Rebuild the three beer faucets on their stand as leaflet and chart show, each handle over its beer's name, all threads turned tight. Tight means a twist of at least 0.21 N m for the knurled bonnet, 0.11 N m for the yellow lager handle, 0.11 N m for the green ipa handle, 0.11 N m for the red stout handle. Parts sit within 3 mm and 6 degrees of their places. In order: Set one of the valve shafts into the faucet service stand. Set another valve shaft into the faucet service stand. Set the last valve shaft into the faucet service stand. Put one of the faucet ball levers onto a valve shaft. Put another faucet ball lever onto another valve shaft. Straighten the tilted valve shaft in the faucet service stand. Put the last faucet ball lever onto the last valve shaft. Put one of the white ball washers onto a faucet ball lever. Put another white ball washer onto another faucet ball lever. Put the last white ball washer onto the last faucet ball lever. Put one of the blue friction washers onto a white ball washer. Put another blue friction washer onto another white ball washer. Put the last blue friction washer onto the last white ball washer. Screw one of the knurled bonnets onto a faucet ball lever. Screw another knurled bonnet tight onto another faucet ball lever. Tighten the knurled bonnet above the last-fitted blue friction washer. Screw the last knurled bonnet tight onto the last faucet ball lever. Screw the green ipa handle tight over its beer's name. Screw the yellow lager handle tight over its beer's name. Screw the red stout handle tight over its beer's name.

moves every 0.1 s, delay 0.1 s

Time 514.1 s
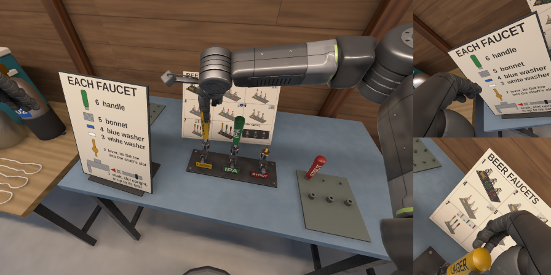C546 R498591362498600500486500599029t513525624i525568626m506570625r490543556l478542551e577532318 L419551303500600500517500401096t515512623i521394624m504394625r487393622l472396602e368552254 E491545

R501498499500449500500t500498500m500501500
R500497500501453500500m500499500
R500497500501455500500t501499500i499501500m500499500r500499502l500499501
R501498501501455500500r500498506l501498505e503530505
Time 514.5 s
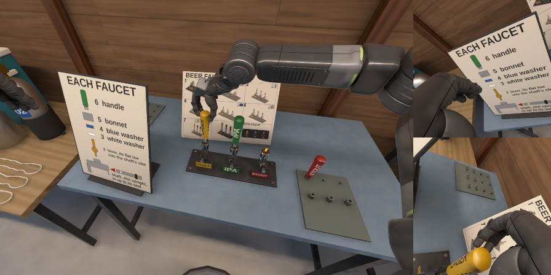C546 R498591362500600499427500568033t513523624i525571626m506571625r490543556l478542551e588536315 L419550303500600500517500401096t515512623i521394624m504394625r487393622l472396602e368552254 E491545

R501499501500454500500t501500500i499500500r500499504l500499504e496540508
R502500500500452500500t501500500r500499507l500499503
R502500499500448500500l501498503
R501498499500444500500
